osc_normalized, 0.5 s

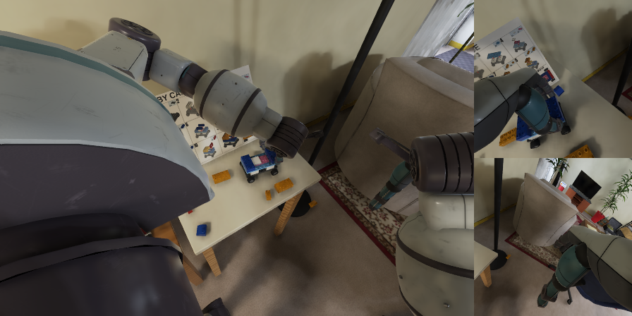R 597 73 999, 0 0 -100, 100 0 0, 119, tips 21 -14 152, 30 130 154, 6 130 155. L 509 409 838, 12 -3 -99, -19 -98 1, 58, tips 22 -19 153, 30 -97 154, 5 -98 154. Base. Head 58 53. Camera 143 63 1457, 31 51 -80, 85 -52 0

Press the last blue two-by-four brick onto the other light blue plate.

[0.000, 0.000, 0.000, 0.000, 0.000, 0.000, -1.00, 0.000, 0.000, 0.000, 0.000, 0.000, 0.000, 0.000, 0.000, 0.000, -0.015, 0.006, -0.017, 0.018, -0.012, -0.014, 0.28, 0.000, 0.000, 0.000, 0.000, 0.000, 0.000, 0.000, 0.000, 0.000, 0.000, 0.000, 0.000, 0.000, 0.000]
